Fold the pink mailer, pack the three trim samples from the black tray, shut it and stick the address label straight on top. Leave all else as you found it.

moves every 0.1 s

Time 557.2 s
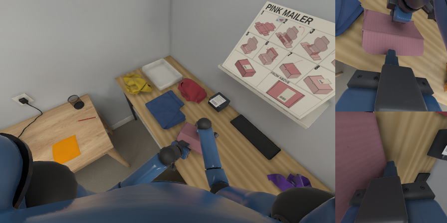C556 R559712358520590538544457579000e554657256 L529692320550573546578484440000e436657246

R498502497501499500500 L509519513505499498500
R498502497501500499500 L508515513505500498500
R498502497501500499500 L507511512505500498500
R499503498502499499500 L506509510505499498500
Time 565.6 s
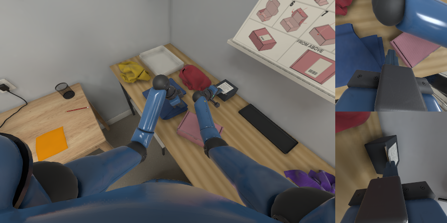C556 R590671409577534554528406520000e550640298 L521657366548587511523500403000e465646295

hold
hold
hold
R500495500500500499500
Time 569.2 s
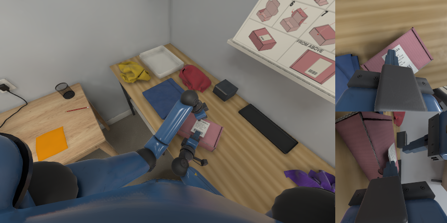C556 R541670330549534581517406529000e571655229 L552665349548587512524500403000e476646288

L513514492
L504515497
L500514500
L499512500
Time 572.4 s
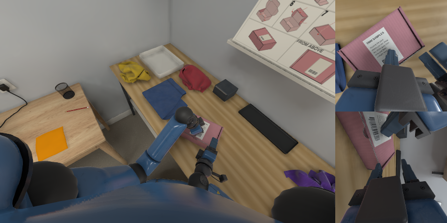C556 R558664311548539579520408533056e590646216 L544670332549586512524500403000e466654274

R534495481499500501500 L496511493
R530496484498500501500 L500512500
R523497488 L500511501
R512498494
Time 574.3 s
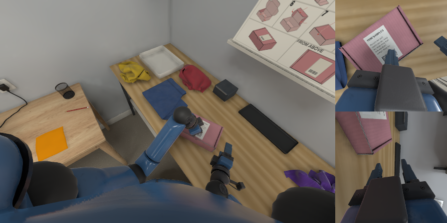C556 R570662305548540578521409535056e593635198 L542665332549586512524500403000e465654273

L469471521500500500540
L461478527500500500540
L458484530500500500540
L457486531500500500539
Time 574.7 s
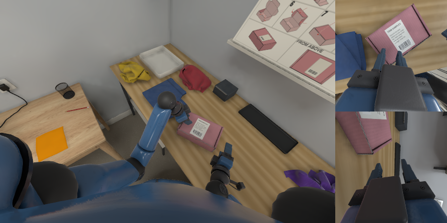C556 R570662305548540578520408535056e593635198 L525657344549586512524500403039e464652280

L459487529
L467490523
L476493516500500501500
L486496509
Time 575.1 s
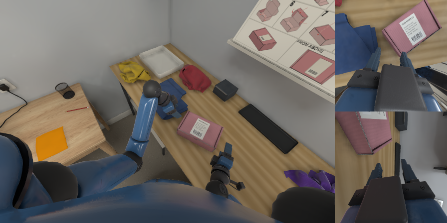C556 R570662305548540578520408535056e593635198 L512653353549586512524500403056e460651287

L494498504
hold
hold
hold
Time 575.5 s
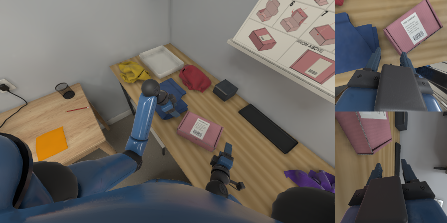C556 R570662305548540578520409535056e593635198 L511652354549587512524500403056e460650288

L500500500
hold
hold
hold
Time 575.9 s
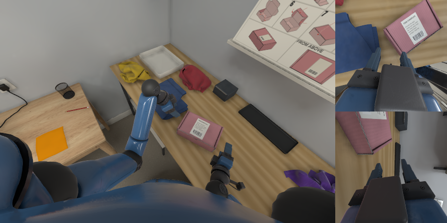C556 R570662305548540578520408535056e593635198 L511652354549587512524500403056e460650288

hold
hold
L500500500
done
